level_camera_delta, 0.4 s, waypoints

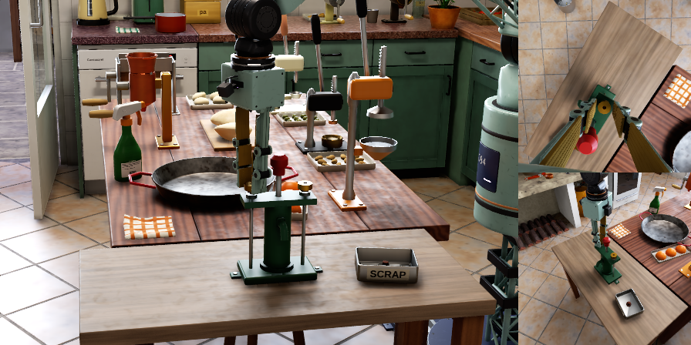R -7 579 1722, 0 100 0, -57 0 82, 42. Camera 1562, 0 31 95, 100 -1 0

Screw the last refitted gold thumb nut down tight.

R500500500500462500470
